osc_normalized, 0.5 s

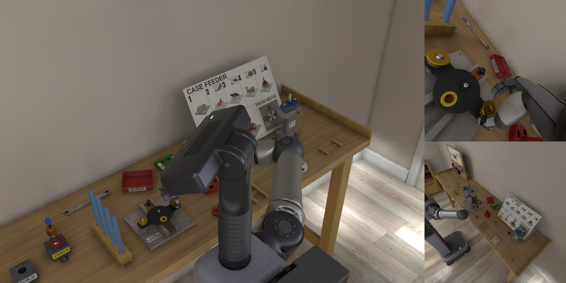R 519 -137 58, 0 0 -100, 100 0 0, 51, tips 12 6 104, 20 69 105, 5 69 106, -8 34 55. Base. Camera -403 395 1079, 63 -49 -60, -63 -78 -3

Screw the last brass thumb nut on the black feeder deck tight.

[0.111, 0.022, 0.001, 0.000, 0.000, 0.000, -0.08, 0.003, 0.025, -0.002, 0.000, 0.000, 0.000, 0.000, 0.000, 0.000, 0.000, 0.000, 0.000, 0.000, 0.000, 0.000]
